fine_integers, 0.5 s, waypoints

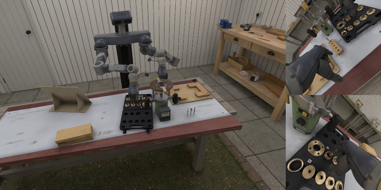R 651 54 49, 2 0 -100, 99 -11 2, 28, tips 15 17 109, 16 76 110, 7 44 66, -10 42 58, -22 40 52. L 462 277 78, -6 2 -100, -99 13 6, 63, tips 16 7 124, 15 -98 126, 6 -44 74, -10 -41 66, -21 -40 59. Base. Camera 1681 13 774, -83 7 -55, 12 99 -6
65114,5400,4896,23295,20862,295,2803,1529,1719,10876,1588,7649,10990,663,4397,6590,-979,4156,5785,-2163,4009,5208,46207,27683,7827,20491,-23431,-888,6271,1583,696,12407,1515,-9791,12607,630,-4358,7426,-1005,-4071,6630,-2116,-3952,5918,0,0,0

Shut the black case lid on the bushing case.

53331,-181,6896,19651,25418,-1880,6250,1459,-791,12448,1521,10125,12458,662,4351,7382,-979,4006,6505,-2079,3901,5727,49494,21729,7327,15591,-25999,-3048,6312,1556,771,12373,1468,-10166,12479,632,-4375,7369,-1009,-4071,6647,-2084,-3956,5919,-29,3,6
